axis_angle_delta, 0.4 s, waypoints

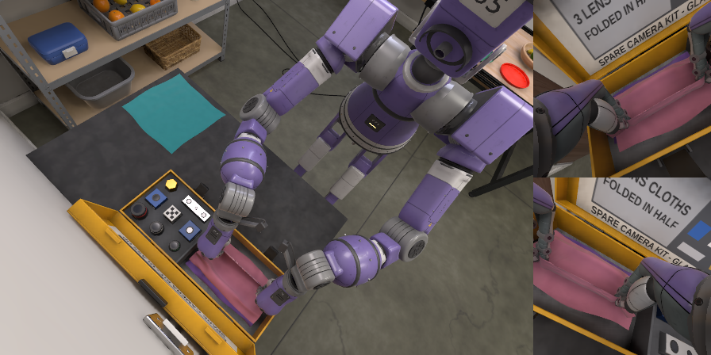R 611 -90 847, -16 10 -98, 99 1 -16, 0, tips 15 44 124, 22 50 126, 7 50 127, -13 47 122. L 609 77 846, -15 -10 -98, -99 -1 15, 0, tips 15 -44 124, 23 -51 126, 8 -51 128, -13 -47 122. Base. Camera 745 -28 1663, -44 -12 -89, -64 74 21

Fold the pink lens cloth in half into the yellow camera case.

right position: -1.1 0.0 -1.1; rotation: -0.11 0.99 0.00 1.2; thumb: 0.4 3.0 -1.6; index: -0.4 -2.1 -1.1; middle: -0.2 -1.2 -0.8
left position: -1.1 0.0 -1.1; rotation: -0.05 1.00 0.00 1.4; gripper: 0.1; thumb: 0.4 -3.1 -1.6; index: -0.4 2.1 -0.9; middle: -0.4 1.4 -0.8; ring: 0.0 -0.1 0.0
base: 0.0 0.0 0.0
